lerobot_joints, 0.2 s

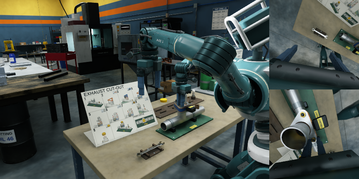R joints 110 11 -103 103 -72 77 21, 368 28 153, 0 1 -100, -92 38 0, 18. L joints -5 121 26 106 126 -99 27, 352 370 336, 0 0 -100, 0 -100 0, 110. Torso joints 376. Base. Camera -58 1002 554, 59 -76 -28, -80 -60 -4
{"right_j1.pos": 110.0, "right_j2.pos": 10.6, "right_j3.pos": -102.9, "right_j4.pos": 103.2, "right_j5.pos": -72.4, "right_j6.pos": 76.8, "right_j7.pos": 20.8, "right_grip.pos": 16, "left_j1.pos": -4.6, "left_j2.pos": 121.3, "left_j3.pos": 25.8, "left_j4.pos": 105.6, "left_j5.pos": 125.8, "left_j6.pos": -98.6, "left_j7.pos": 27.0, "left_grip.pos": 100, "t1.pos": 375.8, "forward.pos": 0.0, "left.pos": 0.0, "turn_left.pos": 0.0}

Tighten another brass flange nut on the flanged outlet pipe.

{"right_j1.pos": 107.8, "right_j2.pos": 11.1, "right_j3.pos": -100.7, "right_j4.pos": 103.6, "right_j5.pos": -74.2, "right_j6.pos": 78.9, "right_j7.pos": -3.7, "right_grip.pos": 26, "left_j1.pos": -4.6, "left_j2.pos": 121.2, "left_j3.pos": 25.8, "left_j4.pos": 105.7, "left_j5.pos": 125.7, "left_j6.pos": -98.5, "left_j7.pos": 27.0, "left_grip.pos": 100, "t1.pos": 376.3, "forward.pos": 0.1, "left.pos": 0.0, "turn_left.pos": 0.0}
